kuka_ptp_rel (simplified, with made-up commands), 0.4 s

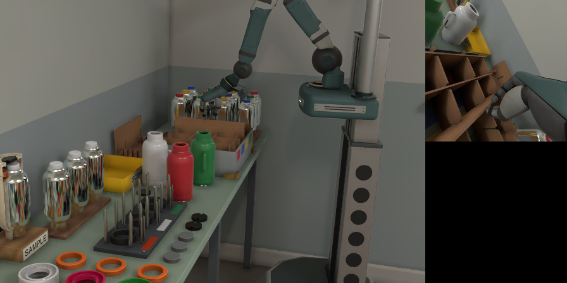R joints 4 29 137 -28 -20, 505 -25 172, 10 -21 -97, 98 21 5, 4, tips 15 33 124, 16 59 125, 6 44 74. Torso joints 719. Base. Camera 313 2149 689, 8 -96 -27, -100 -9 4

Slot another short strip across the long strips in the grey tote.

PTP_REL {A1 0.63, A2 -0.05, A3 0.17, A4 -0.16, A5 -0.84}
GRIP(4.1)
